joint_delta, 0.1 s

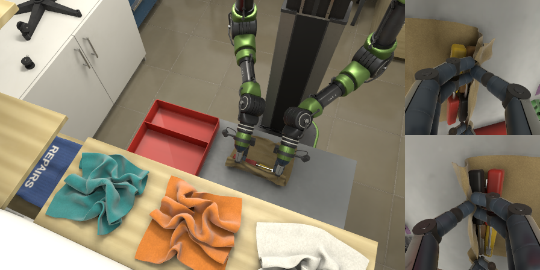R joints -25 -15 101 -33 -36 -137, 469 -96 66, 29 4 -96, -96 0 -29, 0, tips 0 -6 143, 12 6 144, -12 7 145. L joints -32 -12 98 -41 -41 -127, 468 55 66, 29 -3 -96, 96 1 29, 0, tips 0 6 144, 12 -6 145, -12 -6 145. Torso joints 751. Base. Camera 951 33 1183, -42 -24 -88, -38 92 -8

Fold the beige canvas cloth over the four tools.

R496493502481508518500t500503499i500498499m500498499 L493494502480502523500t500495498i500503498m500504498 B500500500
